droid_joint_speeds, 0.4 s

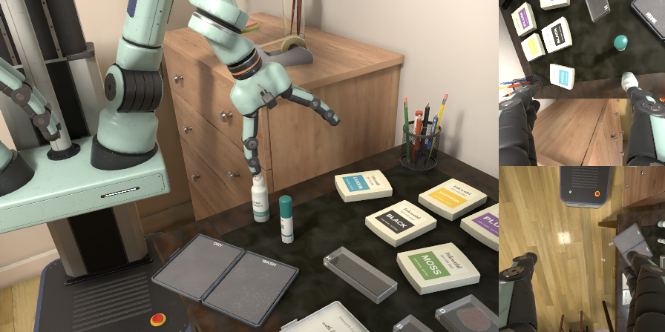R joints -34 30 4 70 -55 113 -88, 532 2 340, 0 0 -100, 0 100 0, 152, tips 0 -92 177, 15 90 178, -15 90 178. L joints 20 4 10 117 -73 74 86, 440 497 171, 0 42 -91, 0 -91 -42, 152, tips 0 92 176, 15 -91 178, -15 -91 178. Torso joints 354. Camera 1187 211 589, -83 22 -51, 30 95 -9

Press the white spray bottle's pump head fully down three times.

[0.00, 0.01, 0.00, -0.01, 0.00, 0.01, -0.01, 0.00, 0.000, 0.000, 0.000, 0.000, 0.000, 0.000, 0.000, 0.000, 0.000, -0.01, 0.03, 0.00, 0.04, -0.10, 0.00, 0.09, 0.00, 0.000, 0.000, 0.000, 0.000, 0.000, 0.000, 0.000, 0.000, 0.000, -0.001]
